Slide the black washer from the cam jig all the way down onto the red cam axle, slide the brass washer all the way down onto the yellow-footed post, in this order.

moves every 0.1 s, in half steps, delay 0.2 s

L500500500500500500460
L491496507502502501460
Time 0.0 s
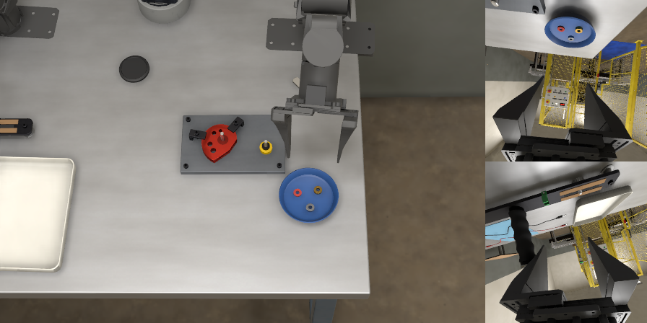C566 R363791410509558419600492506075 L514793380490557418599496485075

L476492519508504503460
L454490541514508503469
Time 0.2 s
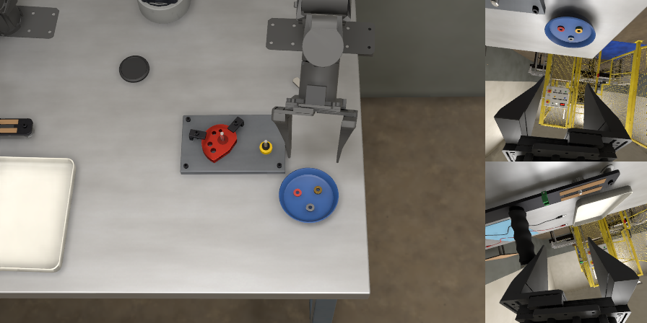C566 R363791410509558419600492506075 L514793380490557418599496485061

L433490561520512503500
L427500580525514501500
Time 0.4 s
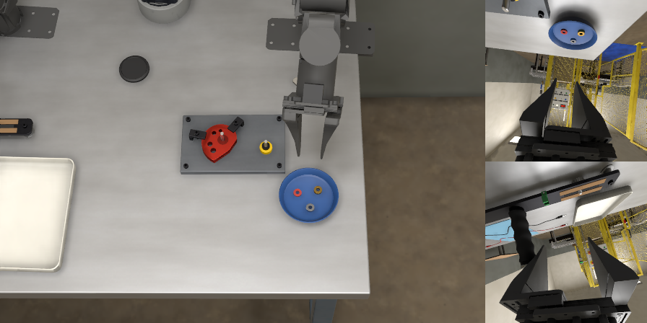C566 R363791410509558419600492506075 L512793382488559420599497484022

L432514588529514497500
L449532577525510496500
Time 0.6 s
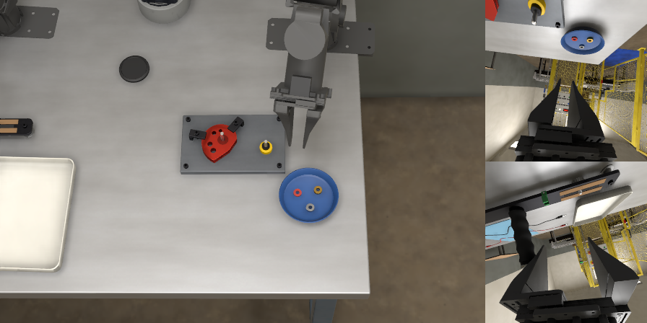C566 R363791410509558419600492506075 L505792390484565426598500479019

L465546556519508494500
L478546531512506496500
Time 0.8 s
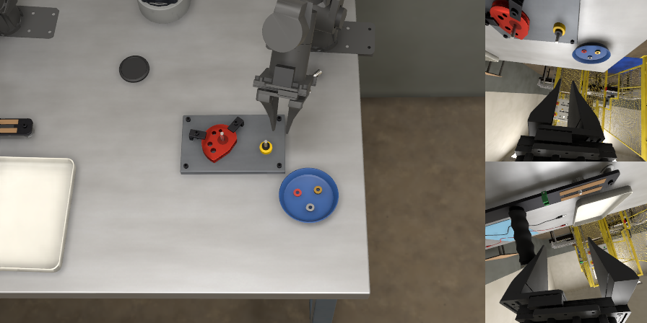C566 R363791410509558419600492506075 L501794395482570431597500476019

L489544517
L497532509
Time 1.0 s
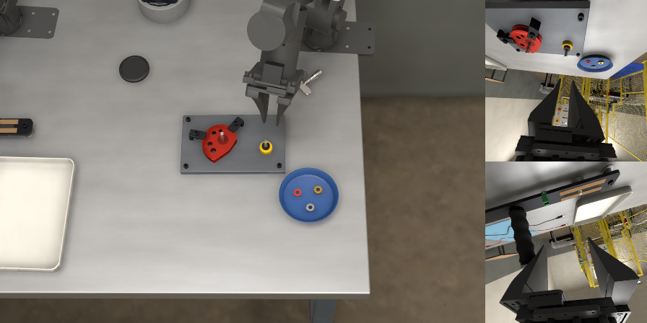C566 R363791410509558419600492506075 L498797399482573435596500474019

L499522504
L500512500
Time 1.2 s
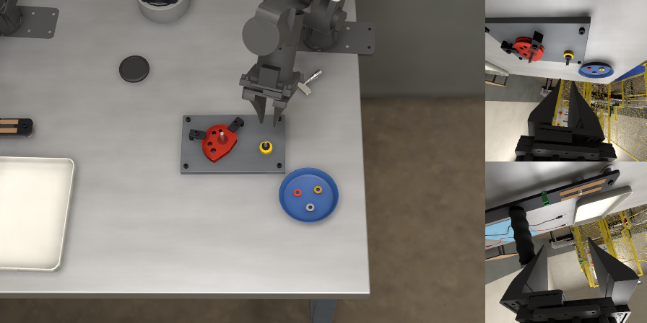C566 R363791410509558419600492506075 L497801401481575436596500472019

hold
L500504500
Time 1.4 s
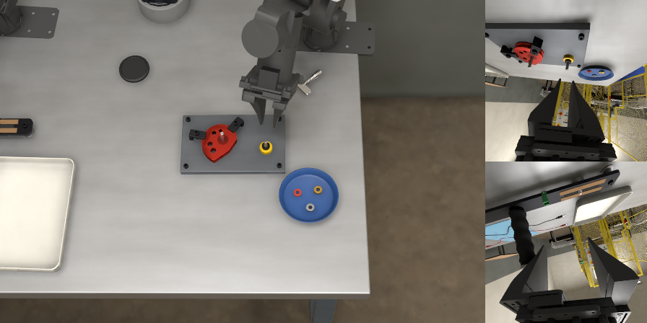C566 R363791410509558419600492506075 L497802401482575437596500472019

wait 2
L501506498
L498520493501500498500
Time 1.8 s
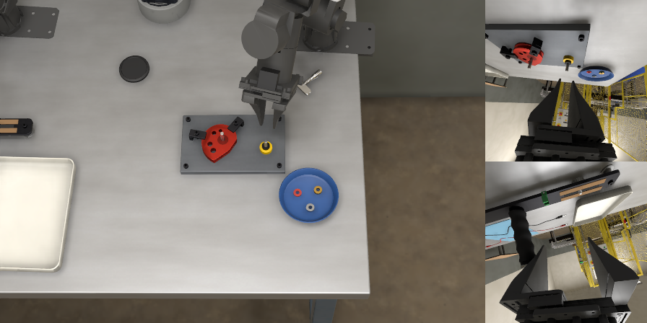C566 R363791410509558419600492506075 L497803401481575437596500472019

L495536485503500499500
L496548482503500499500
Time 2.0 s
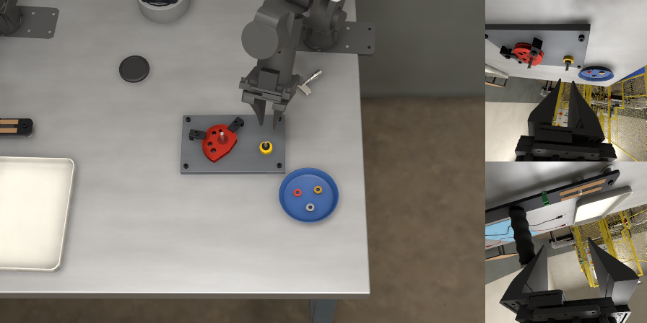C566 R363791410509558419600492506075 L497803401482575437596500472019

L496552482503502499500
L498542487
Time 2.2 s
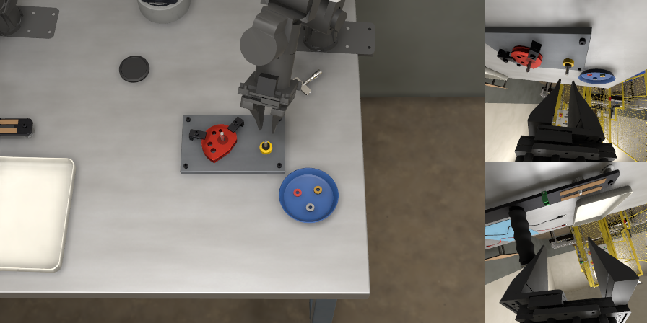C566 R363791410509558419600492506075 L496806399482576437596500472019

L500532489
L500522494
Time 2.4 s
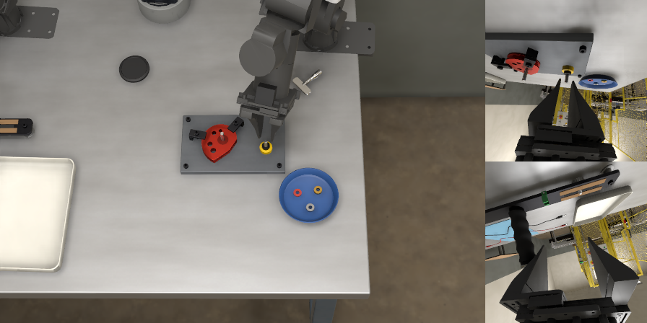C566 R363791410509558419600492506075 L496810398482576438596500472019

L501516496
hold
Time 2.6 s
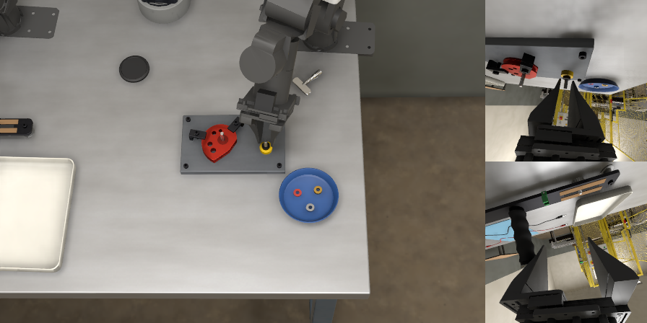C566 R363791410509558419600492506075 L496813397482576438596500472019

hold
L502504501500500500480
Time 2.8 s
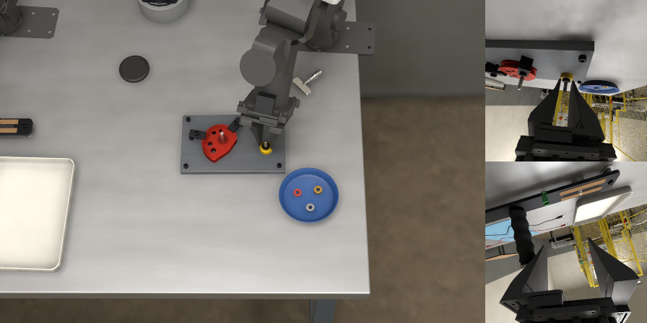C566 R363791410509558419600492506075 L496814397482576438596500472019

hold
hold
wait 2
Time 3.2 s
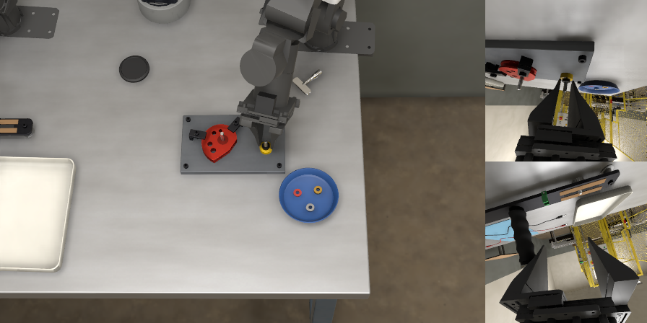C566 R363791410509558419600492506075 L496814397482576438596500472019

L502506501
hold
